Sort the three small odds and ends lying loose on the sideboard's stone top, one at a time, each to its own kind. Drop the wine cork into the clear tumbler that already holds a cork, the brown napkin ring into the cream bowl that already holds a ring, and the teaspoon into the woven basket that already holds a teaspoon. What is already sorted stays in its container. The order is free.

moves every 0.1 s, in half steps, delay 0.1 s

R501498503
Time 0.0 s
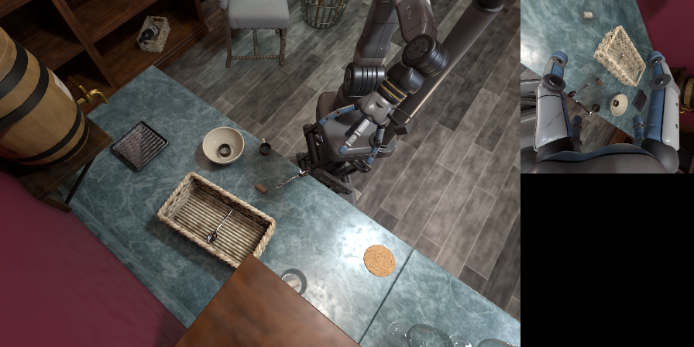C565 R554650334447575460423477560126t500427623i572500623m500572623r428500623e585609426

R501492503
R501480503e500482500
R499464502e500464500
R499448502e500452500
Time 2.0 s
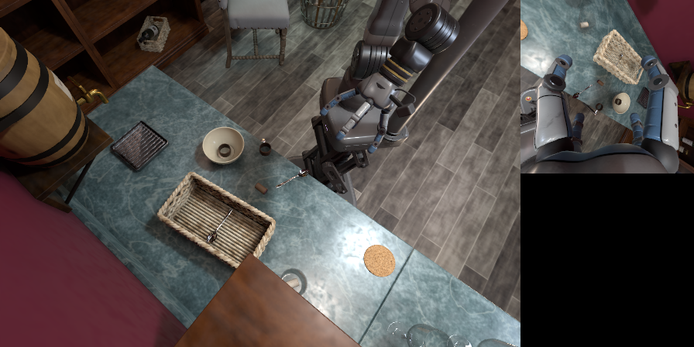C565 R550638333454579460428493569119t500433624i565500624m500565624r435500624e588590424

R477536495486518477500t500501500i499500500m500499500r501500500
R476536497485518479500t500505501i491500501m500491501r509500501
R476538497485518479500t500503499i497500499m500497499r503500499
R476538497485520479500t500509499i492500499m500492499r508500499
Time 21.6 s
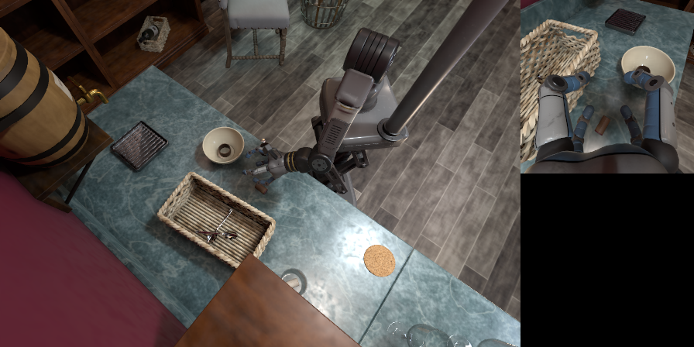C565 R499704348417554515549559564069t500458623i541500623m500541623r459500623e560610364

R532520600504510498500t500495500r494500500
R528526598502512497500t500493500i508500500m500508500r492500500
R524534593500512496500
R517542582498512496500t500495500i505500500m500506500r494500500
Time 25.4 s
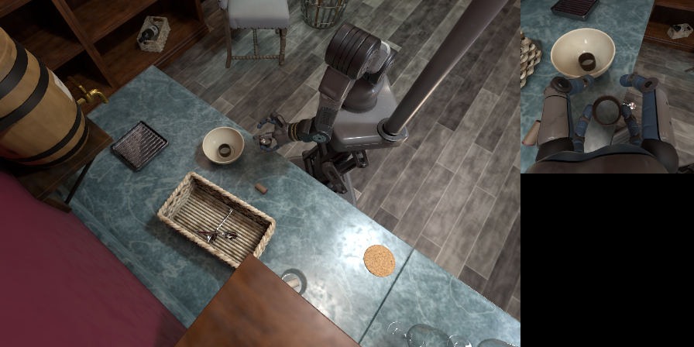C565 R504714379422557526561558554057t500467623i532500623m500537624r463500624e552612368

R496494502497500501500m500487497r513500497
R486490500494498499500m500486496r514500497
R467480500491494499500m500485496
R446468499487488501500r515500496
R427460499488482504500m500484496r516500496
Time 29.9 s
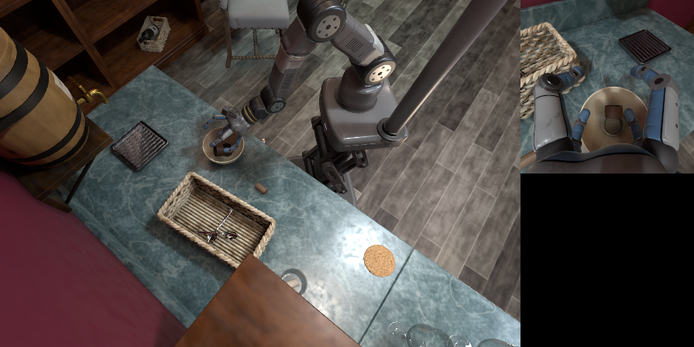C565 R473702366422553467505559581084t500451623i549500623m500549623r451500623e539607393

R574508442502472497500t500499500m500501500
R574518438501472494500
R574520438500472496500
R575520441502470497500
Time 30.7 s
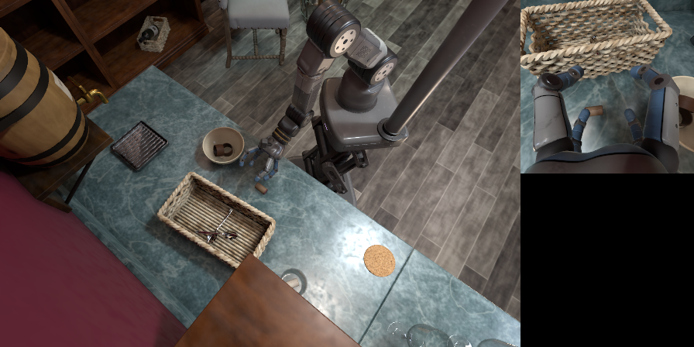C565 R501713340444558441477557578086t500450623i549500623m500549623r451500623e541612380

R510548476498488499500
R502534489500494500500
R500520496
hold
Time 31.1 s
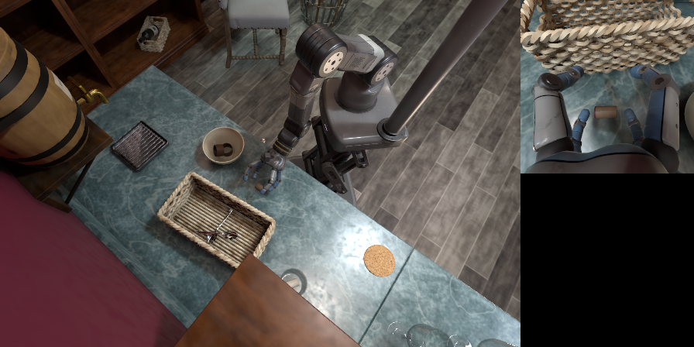C565 R502722336448558437472558577086t500450623i550500623m500549623r450500623e537620376

hold
hold
R502504501
R500514500
R499524497
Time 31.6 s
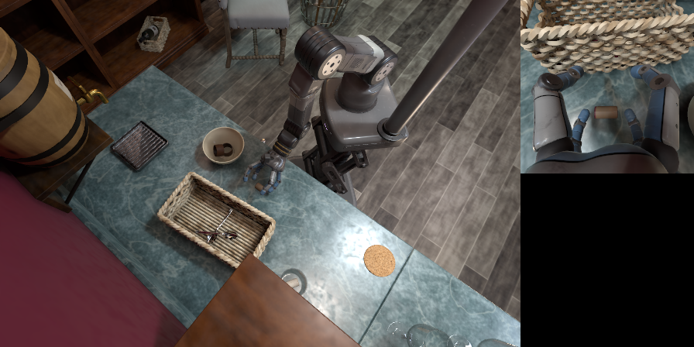C565 R502724336448558437472558577086t500450623i550500623m500549623r450500623e536622375

R499528497
R499526497
R501518498t500506500i494500500m500494500r506500500
R502508501t500512500i488500500m500488500r512500500
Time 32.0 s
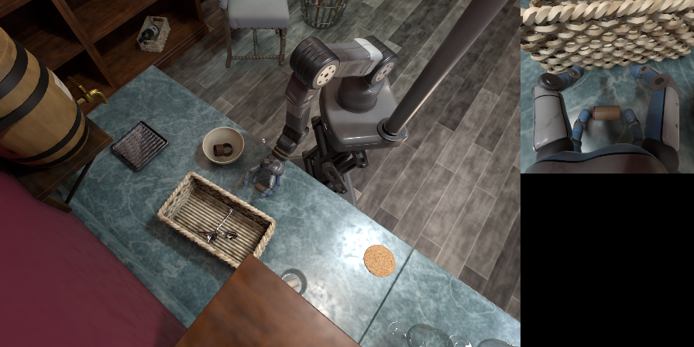C565 R501729335448558437472558577086t500450623i550500623m500549623r450500623e534627373

R502502504r512500500
R504502505t500511500i488500500m500488500r512500500
R504502505t500502499i496500499m500496499r504500499
Rt500504499i493500499m500492499r508500499
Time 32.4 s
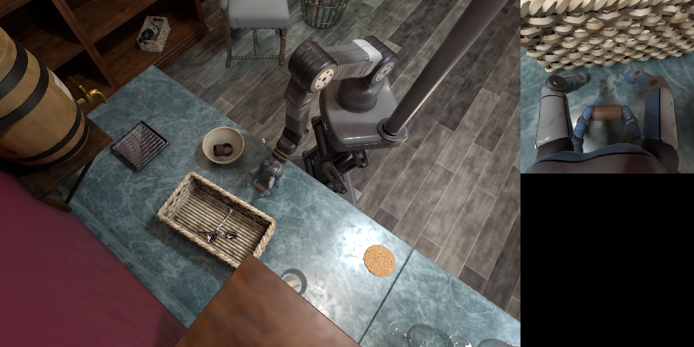C565 R502730335447558437472558577061t500464623i537500623m500538624r462500623e534628372

R502500504t500506498i490500497m500487497r512500497
R504494505t500507498i490500497m500487497r513500497
R502482504t500505499
R502464501498500499500
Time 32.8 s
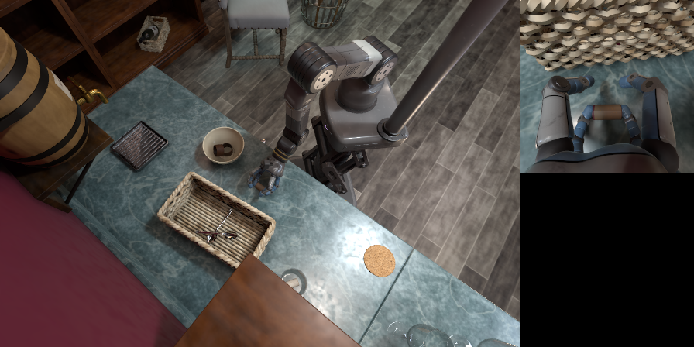C565 R502729336448558438473558577053t500470621i527500620m500537623r463500623e534627373

R502450501i499500500
R502444504
R502446504
R502458501
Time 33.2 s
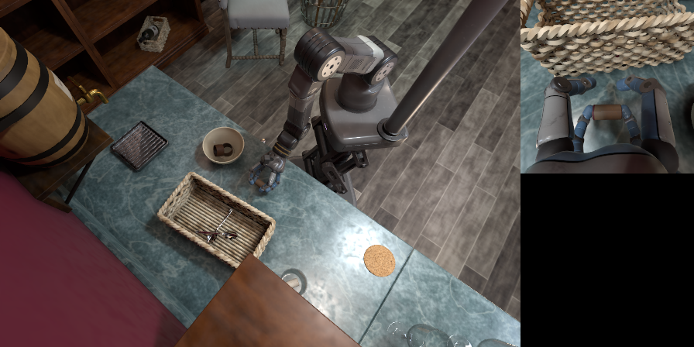C565 R502720336448558437473559576053t500471621i526500620m500537623r463500623e539617377

R502474501
R502486501
hold
hold
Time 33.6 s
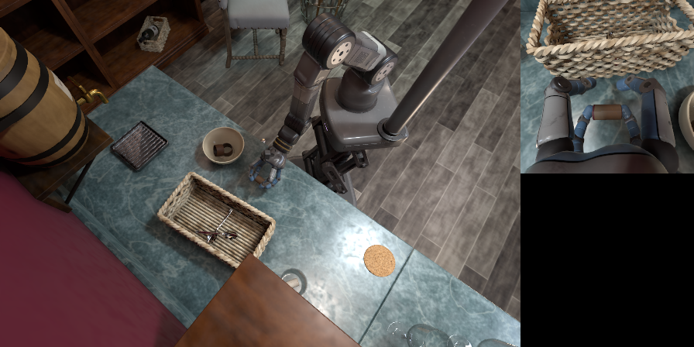C565 R502715335448558437473559576053t500471621i526500620m500537623r463500623e541614378

hold
R510494495502498501500
R520488484502494501500
R533478466503488499500
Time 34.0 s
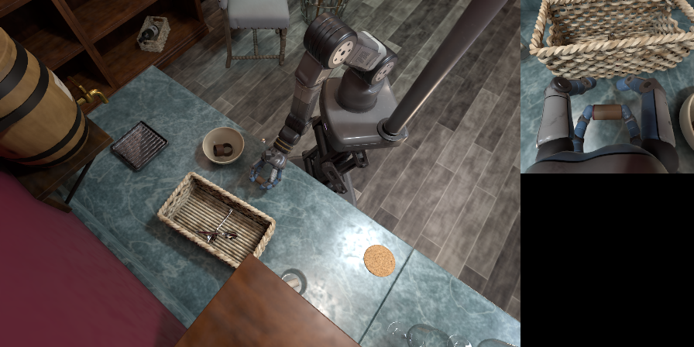C565 R505714333450558436470558576053t500471621i526500620m500537623r463500623e542613377

R545468450504484500500
R552460436503482502500
R555458424503480502500
R554458418501480503500
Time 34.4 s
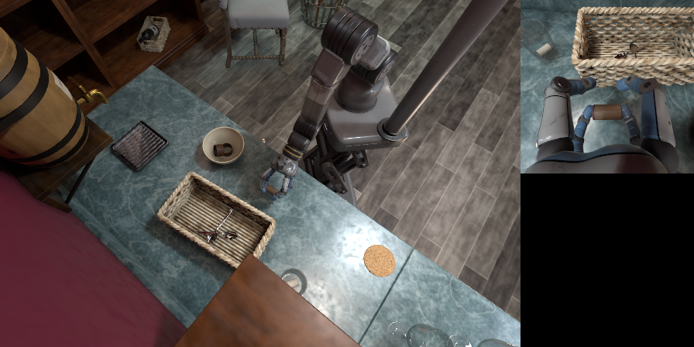C565 R514707320457560432461555574053t500471621i526500620m500537623r463500623e553607373

R550458413501480503500
R540460410498484503500
R532462407496486502500
R525464404496488502500
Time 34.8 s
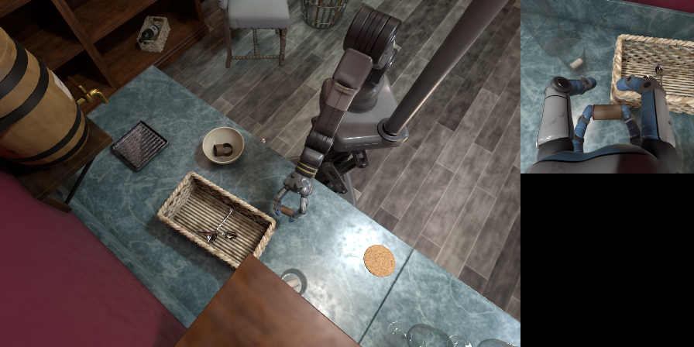C565 R523699299464558427451554568053t500471621i526500620m500537623r463500623e561605370

R519466401493490503500
R513472400492494502500
R507478398493496500500
R506490400495496497500
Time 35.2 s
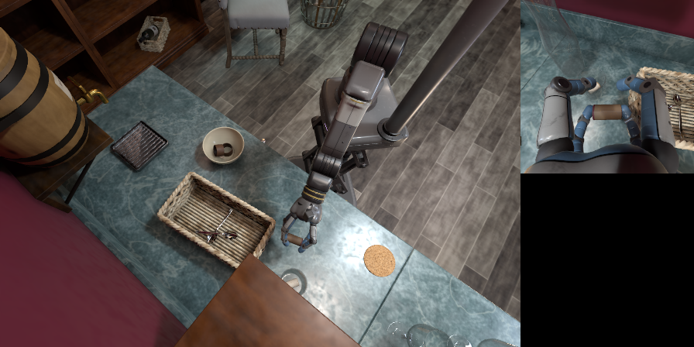C565 R526694277467555423447556563053t500471621i526500620m500537623r463500623e564610362

R504506403
R499528419500500496500
R496542439501502494500
R495538466503502495500
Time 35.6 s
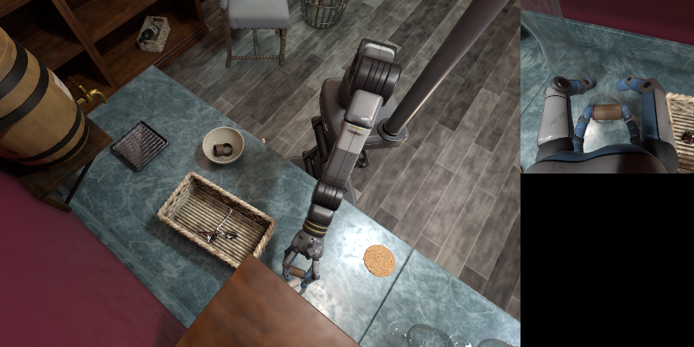C565 R525700257470557423449558563053t500471621i526500620m500537623r463500623e563623352

R497526486502502497500
R499512497
hold
R502498504500500500500
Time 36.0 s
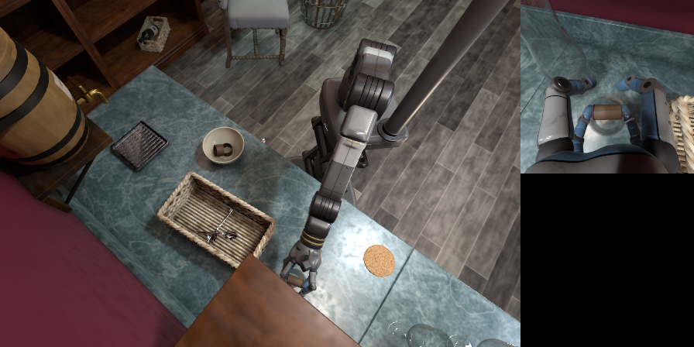C565 R525703256470558424450558564053t500471621i526500620m500537623r463500623e562627350

hold
hold
R499504502
R498512499
R499518497
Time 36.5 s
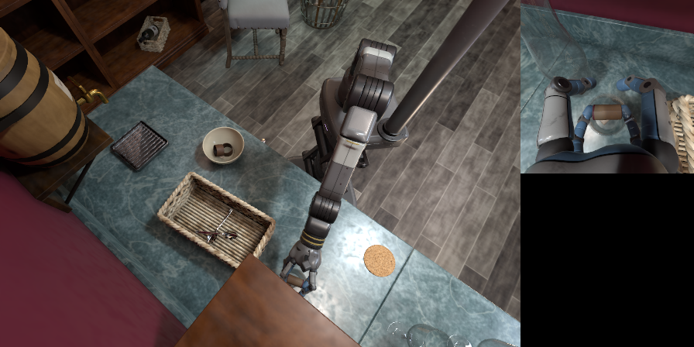C565 R525705256470558424450558564053t500471621i526500620m500537623r463500623e562628350

R500516500
R500506500t500496501i505500502m500493499r507500499
R500498500t500488502i514500503m500503500r498500500
R502494501t500484501i519500502m500509500r492500500
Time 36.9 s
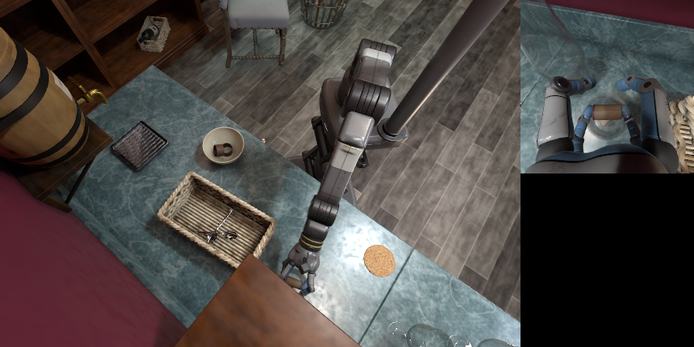C565 R525707255470558424450558564058t500467622i530500622m500538623r462500623e562631349

R502492501t500487501i516500501m500510500r491500500
Rm500508500r492500500
Rm500504500r496500500
R501498503m500501500r499500500
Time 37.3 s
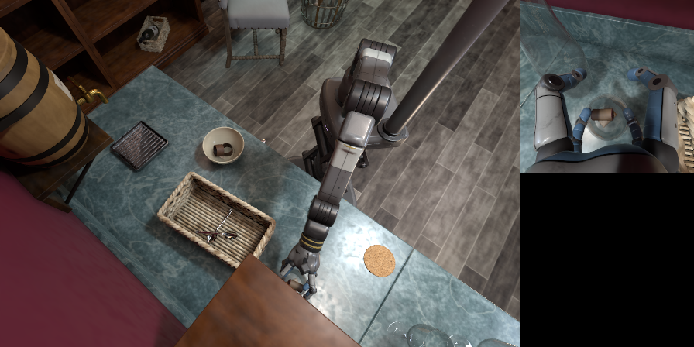C565 R525707255470558424450558564079t500454623i545500623m500547623r453500623e562630349

hold
hold
hold
hold
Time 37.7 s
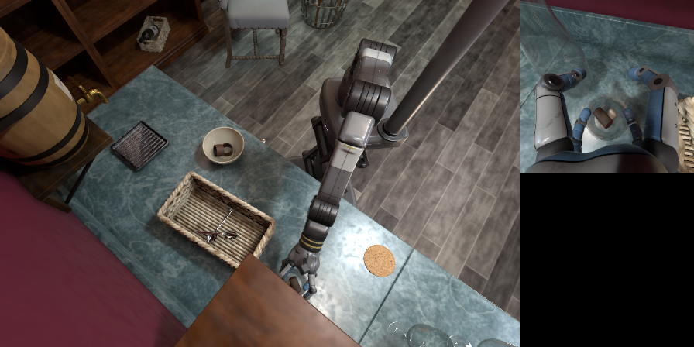C565 R525707255470558424450558564080t500454623i546500623m500547623r453500623e562631349

R503486507
R504472512497500501500t500499500i501500500
R508450521
R513434532496500502500t500494500i506500500m500505500r495500500
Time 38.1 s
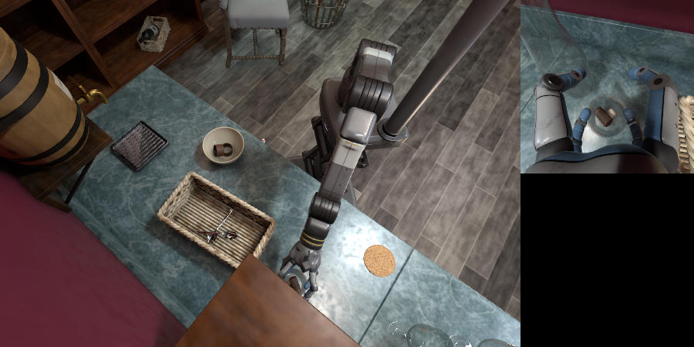C565 R525701257470557423450559563080t500453623i546500623m500547623r453500623e562625351

R523430554t500493500i508500500m500507500r493500500
R529438575501500498500t500495500i505500500m500505500r494500500
R531452579504500498500t500486500i514500500m500515500r485500500
R528464572t500494500i505500500m500505500r495500500
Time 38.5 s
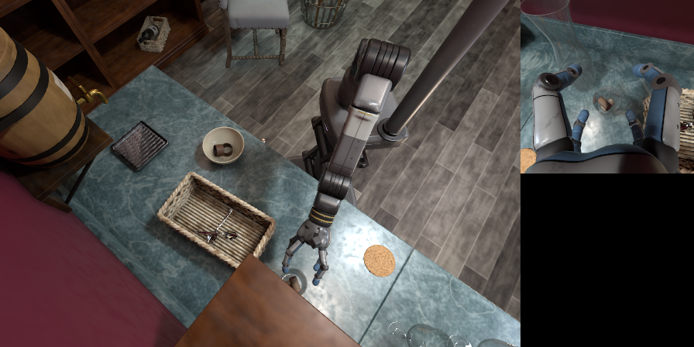C565 R531687272470557423450559563103t500442624i557500623m500558624r442500623e567609362

R521476553503500499500t500486500i515500500m500515500r486500500
R512484534t500488500i514500500m500514500r487500500
R507492516
Rt500495499m500505499
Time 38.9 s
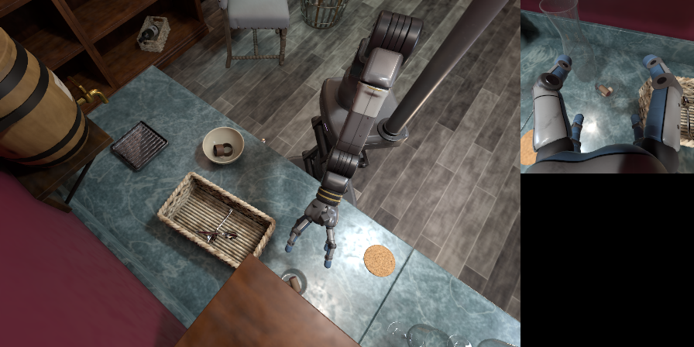C565 R534685278470557424450559564126t500429624i572500623m500572624r429500623e569603368

hold
hold
Rt500499500
Rm500501500
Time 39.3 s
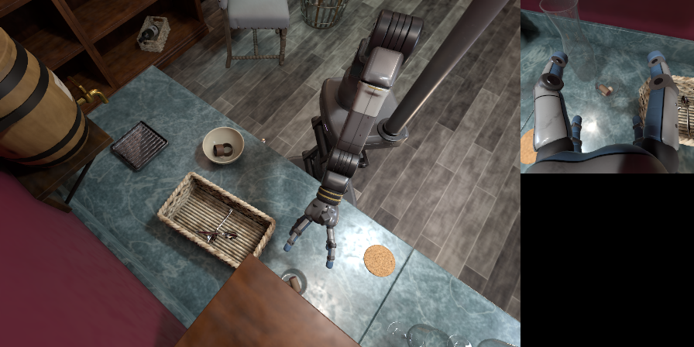C565 R534685278470558424450558564126t500427623i573500623m500572623r428500623e569603368

hold
hold
hold
hold
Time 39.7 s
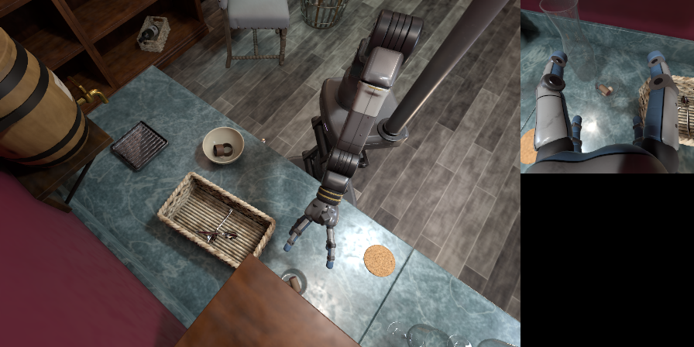C565 R534685278470558424450558564126t500427623i573500623m500573623r428500623e569603368

hold
hold
hold
hold
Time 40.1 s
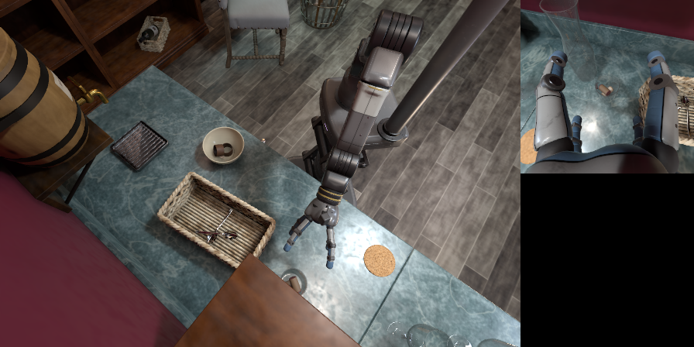C565 R534685278470558424450558564126t500427623i573500623m500573623r428500623e569603368

done
